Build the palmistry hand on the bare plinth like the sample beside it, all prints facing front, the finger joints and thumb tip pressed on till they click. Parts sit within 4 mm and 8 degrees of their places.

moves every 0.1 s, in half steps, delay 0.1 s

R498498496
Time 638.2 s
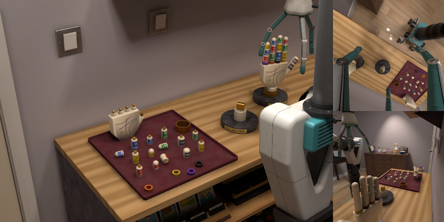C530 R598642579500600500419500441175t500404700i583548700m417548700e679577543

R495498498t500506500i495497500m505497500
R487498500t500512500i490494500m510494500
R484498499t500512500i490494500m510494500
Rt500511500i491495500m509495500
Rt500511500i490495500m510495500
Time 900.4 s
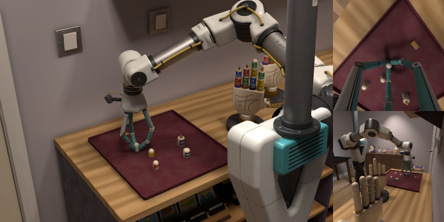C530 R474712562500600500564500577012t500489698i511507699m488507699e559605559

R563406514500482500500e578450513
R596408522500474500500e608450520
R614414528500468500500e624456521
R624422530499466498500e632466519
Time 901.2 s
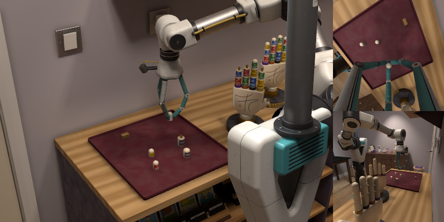C530 R504687570499600500539500592012t500489698i511507699m488507699e591592562

R629426530499464498500
R629426530501464497500
R628426533501464497500e623510482
R625424536501464497500e618514477
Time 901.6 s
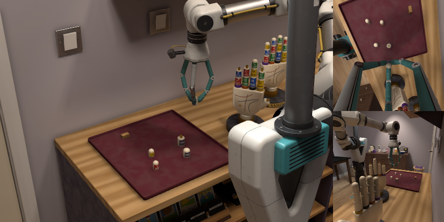C530 R525675575499600500520500598012t500489698i511507699m488507699e613592561

R622422540499464498500e610518475
R619420551499464498500e598524476
R612418560499464498500e581522478
R602416570501464497500t500516494i477487489m524487489e562518481
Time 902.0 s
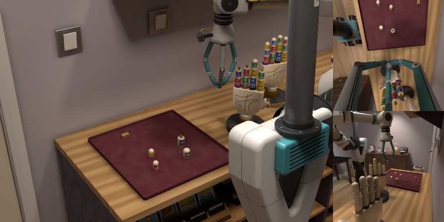C530 R545663582499600500500500600012t500489698i511507699m488507699e632594557

R594416578501464497500e544512485
R587416582501464497500e528506488
R581422583501466497500e516500492
R564448566502472499500
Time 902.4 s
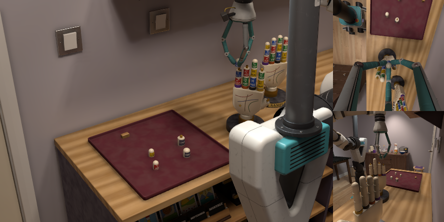C530 R560650595500600500480500598012t500489698i511506699m488507699e640596554

R546476548502480499500
R527496527
hold
hold
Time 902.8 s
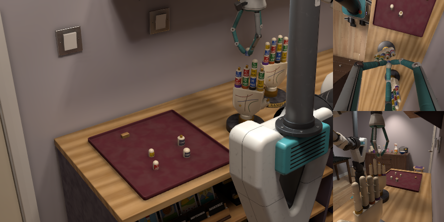C530 R568646603500600500470500595012t500489698i511506699m488507699e642597553

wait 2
R498498496
hold
R497498495
R497498495
hold
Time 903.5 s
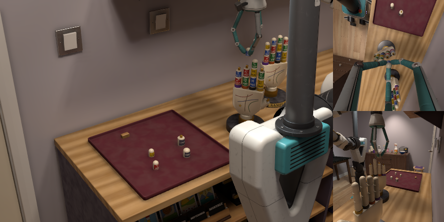C530 R568646603500600500470500595012t500489698i511506699m488507699e642597553

hold
R498496496
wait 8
R501496497
hold
hold
R499510485503496501500
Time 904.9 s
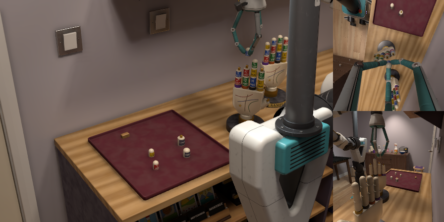C530 R568646603500600500470500595012t500489698i511506699m488507699e642597553

R497524477504492500500
R497534477504492500500
R498536483
R498530492
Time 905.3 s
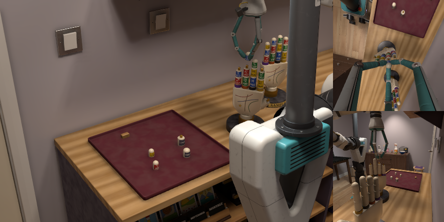C530 R568650601500600502466498594012t500489698i511506699m488507699e644599553

R500526496
R498524496
R498526496
R498528496
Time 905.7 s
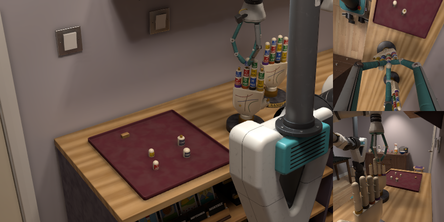C530 R568654600500600503466498594012t500489698i511506699m488507699e645601553

R501532497
R501530497500500500500
Rt500517493m522487490
R501514497
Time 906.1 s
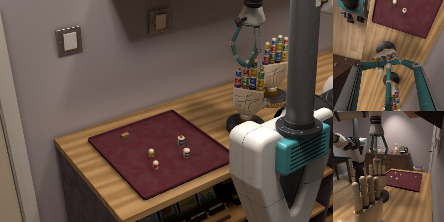C530 R567657600500600504466496594012t500490698i511507698m488507698e646603554

R502508499
R502502499
R502498499
R501498497
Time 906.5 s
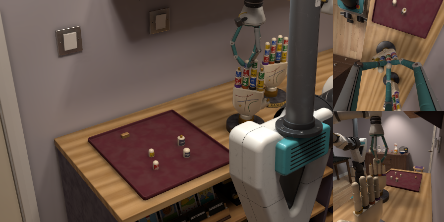C530 R568657600499600503466497594012t500490697i511507698m488507698e646603553

hold
R500498496
hold
hold
hold
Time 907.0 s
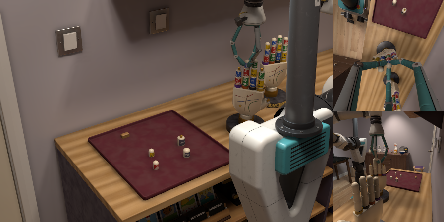C530 R568657601500600503466497594012t500490697i511507698m488507698e646603553

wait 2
Rt500508498i488493496m512493496
Rt500499500i500500501m500500501
Ri501500500m499500500
Rt500499500i501501500m499501500
Rt500499499i501501499m499501499
Rt500498500i502501500m498501500
hold
Rt500498500m499500500
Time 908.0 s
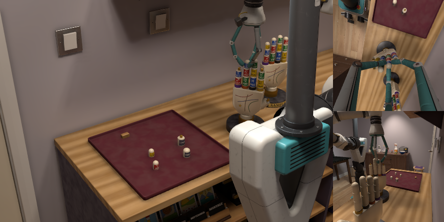C530 R568657600500600503466497594019t500486697i514509699m485509698e646603553

R498484496t500497501i502501500e498488496
R497462495t500496501m499500500e494482496
R479450484500494500500t500496502i502501501m499501501
R447458466500484500500m499501501
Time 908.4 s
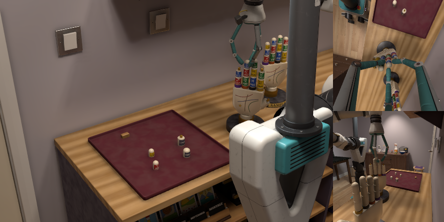C530 R567654600500600503466497594023t500483699i516510699m484509698e646601553

R415484450499474498500m499501501
R393512437499466498500i501500500e440472519
R385538430499464498500e435478521
R384552428500462500500e431486523
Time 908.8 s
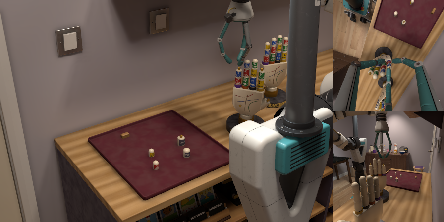C530 R555652593500600502453498588026t500481700i517510700m483510700e639596555

R387564429498462501500e427494525
R388572432498462501500e426500526
R391576433498462501500e421504526
R391580433498462501500e415510526
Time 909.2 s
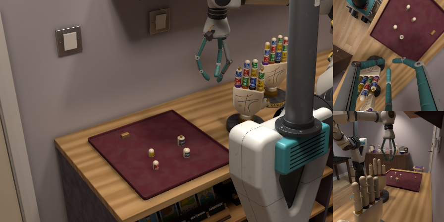C530 R536662583500600502436499577027t500481700i517510700m483510700e627594559

R393580432498462501500e410514525
R391580433498462501500t500499500e404518523
R391580433498462501500e402520519
R391578433498462501500e396522516
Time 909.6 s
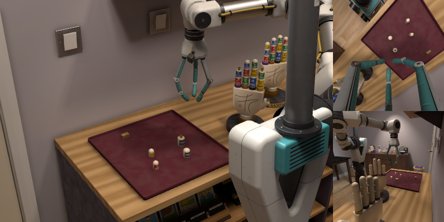C530 R519676573501600501421500562027t500480700i517510700m483510700e612594563

R391578433499462503500
R393578432499462503500
R394578434499464503500
R397578437498464501500e392538498
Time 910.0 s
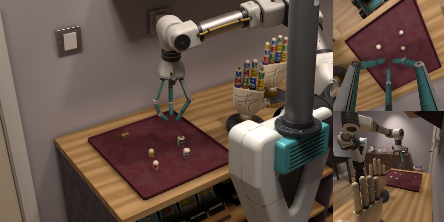C530 R501688563500600500410500544027t500480700i517510700m483510700e594598565

R411574446498470501500e404540496
R438568459500478500500e428534495
R463552476501488502500e460530500
R485530487501494502500e486520503
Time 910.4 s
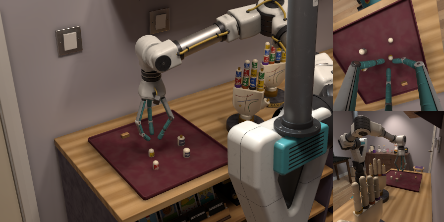C530 R488701555501600500404501529027t500480700i517510700m483510700e577604565

hold
hold
hold
hold
hold
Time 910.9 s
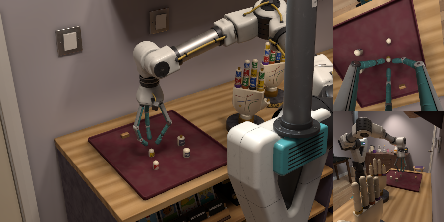C530 R487703555500600500404500527027t500480700i517510700m483510700e575606565

hold
R499514498t500499500i501500500m498500500
R500532500
R499548498
R499552498
R499544498
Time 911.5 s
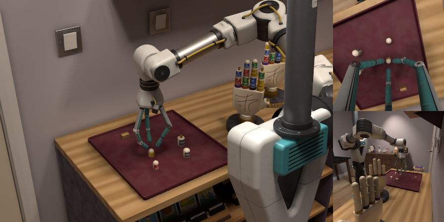C530 R487707555500600500404500527029t500479700i518510700m481510700e574608565

R501534497
R501522497
hold
hold
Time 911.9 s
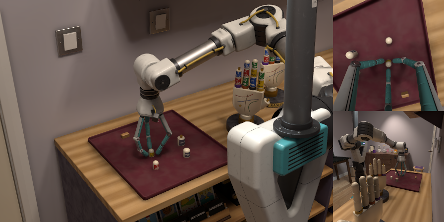C530 R487714555500600500404500527030t500479700i518510700m481510700e573612566

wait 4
R499498498
hold
hold
Rt500506500i495497500m505498500
hold
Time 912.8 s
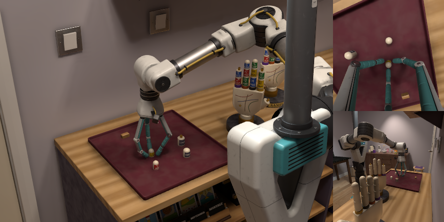C530 R487715555500600500404500527029t500479700i518510700m481510700e573612566

Rt500506500m505498500
Rt500505500i495497500m505497500
Rt500502499i498499499m501499499
Rt500508497i490494496m509495496
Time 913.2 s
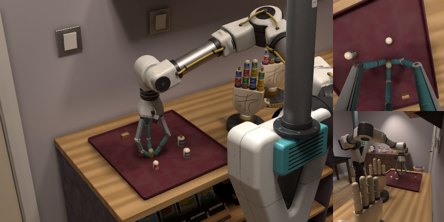C530 R487715555500600500404500527016t500486700i513507700m487508700e573612566

Rt500513495i483490493m517490493
Rt500517494i479488491m521488491
Ri479488491
Rt500513496i483490493m517491494
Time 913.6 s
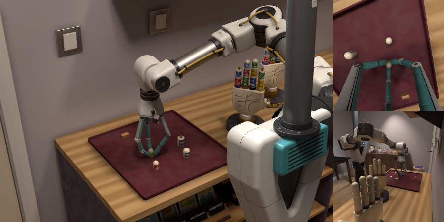C530 R487715555500600500404500527013t500488699i511507699m488507699e573612566

Rt500511496m516491494
hold
hold
R502474499e505484497
R505446502500502500500
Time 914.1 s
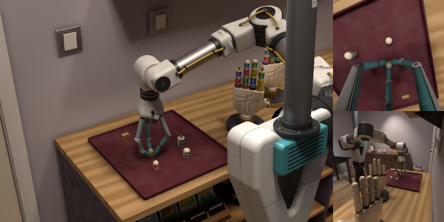C530 R487715555500600500404500527013t500488699i512507699m488507699e573612566

R523416515500510500500
R545400529500518500500
R572398547500528500500e587452504
R588400557500534500500e604452502
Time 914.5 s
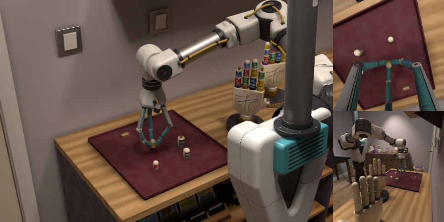C530 R490704557500600500405500531013t500488699i512507699m488507699e578607566

R596402564500538500500
R599406565499538498500
R600406567499538498500
R600408567499538498500e601476488
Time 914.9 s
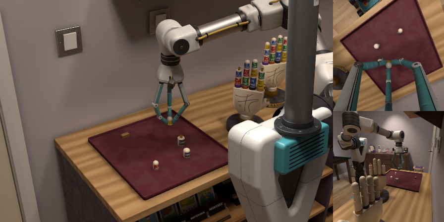C530 R504689567499600500413499549013t500488699i512507699m488507699e595599566

R599408565501540497500e597476483
R599408565501540497500e593480481
R599406565501540497500e586484480
R600406567499538498500e581490480
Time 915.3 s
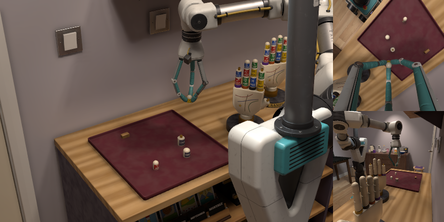C530 R520675578499600500425500567013t500488699i512506699m488507699e612595563

R601408568499538498500e574492479
R603412568499538498500e570494479
R605420568501540497500e565498479
R609426571502540499500e562504481
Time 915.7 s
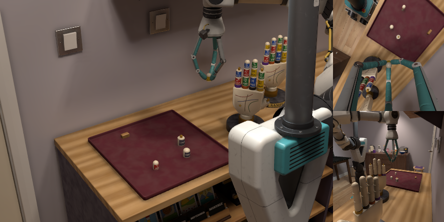C530 R537660589499600499441500581013t500488699i512506699m489507699e624594560

R610436573502538499500e558510482
R606448570502536499500i483491493e549512487
R586474556501530497500e538514490
R562498539501520497500
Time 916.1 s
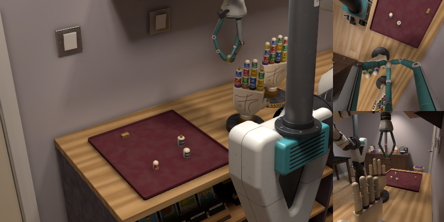C530 R554650601499600500460500592013t500488698i512506699m488507699e634594556

R535510521501512497500
hold
hold
hold
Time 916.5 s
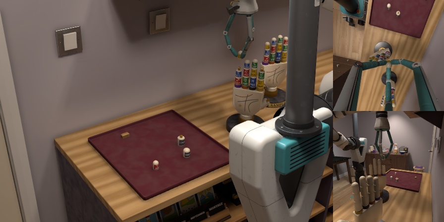C530 R563650606500600500469500595013t500488698i511507699m488507699e637596555

hold
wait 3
R497496495
hold
hold
